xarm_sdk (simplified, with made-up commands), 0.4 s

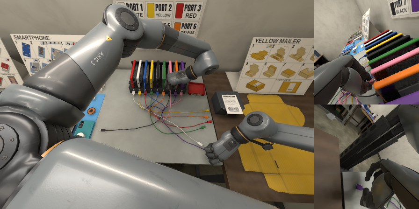R 287 -174 24, 8 24 -97, -87 48 4, 8, tips 17 29 108, 25 63 109, 6 44 74, -13 41 67. L 542 85 94, 10 18 -98, 40 -91 -12, 0, tips 16 -37 123, 24 -53 126, 6 -49 124, -14 -43 57. Base. Head 18 58. Camera 116 22 577, 51 17 -84, 31 -95 0
right.set_servo_cartesian([286.6, -174.1, 24.2, 177.3, 14.4, -119.6])
right.set_gripper_position(73)
right.move_thumb(17.4, 28.9, 107.8)
right.move_index(25.4, 63.1, 108.6)
right.move_middle(5.6, 44.2, 74.3)
right.move_ring(-13.1, 40.5, 66.6)
left.set_servo_cartesian([542.1, 84.9, 93.7, -172.9, -9.3, 22.6])
left.set_gripper_position(0)
left.move_thumb(15.7, -36.6, 123.4)
left.move_index(24.0, -53.2, 125.7)
left.move_middle(5.6, -49.5, 124.3)
left.move_ring(-13.6, -43.3, 56.6)
base.move(0.0, 0.0, 0.0)
head.move(18.2, 57.6)

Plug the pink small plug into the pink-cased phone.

right.set_servo_cartesian([286.4, -174.1, 24.3, 177.3, 14.4, -119.6])
right.move_thumb(17.6, 29.3, 107.8)
right.move_index(25.2, 62.5, 108.5)
right.move_middle(5.6, 44.2, 73.9)
right.move_ring(-13.2, 40.5, 66.3)
left.set_servo_cartesian([549.4, 86.9, 94.1, -173.0, -9.4, 22.6])
left.move_thumb(20.5, -66.7, 110.4)
left.move_index(22.0, -33.2, 117.7)
left.move_middle(5.6, -36.5, 116.3)
left.move_ring(-13.5, -42.9, 56.6)
head.move(18.3, 57.6)
